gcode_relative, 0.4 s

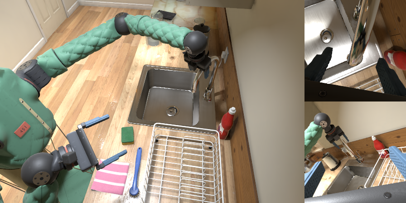R 649 -144 604, 74 67 -7, 60 -71 -38, 110. L 916 310 501, 22 31 -93, 82 -57 0, 75. Camera 819 -440 1130, -11 64 -76, 99 16 -1

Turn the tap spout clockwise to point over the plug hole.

T1 G91 G1 X-0.6 Y1.1 Z0.4
T2 G91 G1 X5.6 Y8.0 Z-14.1 A0.0 B0.5 C0.1 S75.0
